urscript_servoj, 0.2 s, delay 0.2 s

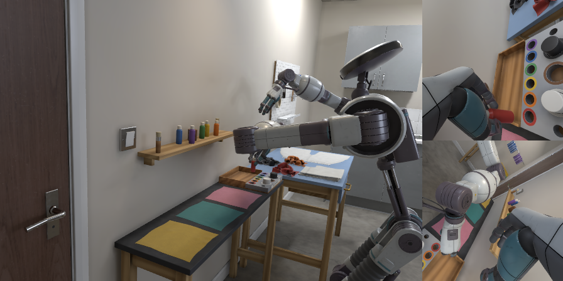R joints 108 76 -63 112 115 -72 -60, 626 -336 1262, 42 0 -91, 1 100 0, 58, tips 21 18 153, 30 97 154, 6 97 154. L joints 99 6 -92 104 31 -87 45, 634 -241 965, 35 34 -87, -70 71 0, 20, tips 21 -36 154, 30 -77 155, 6 -76 155. Torso joints 487. Base. Camera 51 1520 1437, 44 -88 -19, -89 -46 6
servoj([1.8886, 1.3240, -1.0911, 1.9488, 2.0027, -1.2547, -1.0467]) # right
rq_move(130) # right
set_thumb([0.021, 0.018, 0.153]) # right
set_index([0.030, 0.097, 0.154]) # right
set_middle([0.006, 0.097, 0.154]) # right
servoj([1.7225, 0.0962, -1.6132, 1.8169, 0.5326, -1.5180, 0.7839]) # left
rq_move(212) # left
set_thumb([0.021, -0.036, 0.154]) # left
set_index([0.030, -0.077, 0.155]) # left
set_middle([0.006, -0.076, 0.155]) # left
set_torso([0.487])
set_base([0.000, 0.000, 0.0000])

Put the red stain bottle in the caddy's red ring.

servoj([1.8880, 1.3248, -1.0908, 1.9487, 2.0041, -1.2536, -1.0482]) # right
rq_move(129) # right
set_index([0.030, 0.098, 0.154]) # right
servoj([1.6741, 0.0884, -1.6705, 1.7779, 0.4667, -1.4645, 0.8148]) # left
rq_move(244) # left
set_thumb([0.023, -0.049, 0.150]) # left
set_index([0.029, -0.068, 0.152]) # left
set_middle([0.006, -0.072, 0.153]) # left
set_base([0.000, 0.000, 0.0002])
